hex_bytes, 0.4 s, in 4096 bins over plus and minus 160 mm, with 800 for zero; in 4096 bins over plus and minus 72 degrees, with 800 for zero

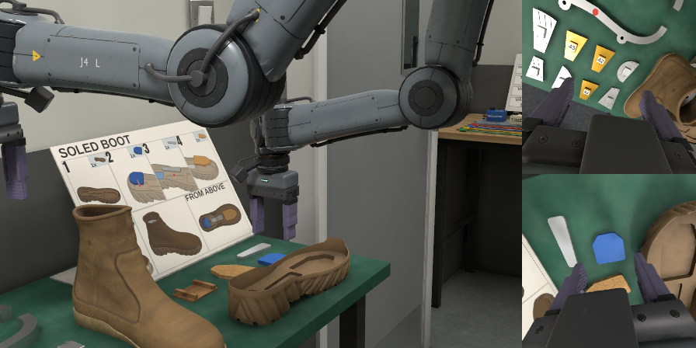R 16 403 1227, 0 100 0, 80 0 -61, 68. L -358 212 796, 0 100 0, 35 0 94, 94. Base. Camera 473, -1 23 97, 100 2 0

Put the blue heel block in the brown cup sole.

7FE7FF82580080080046D800800800800800800000800800800
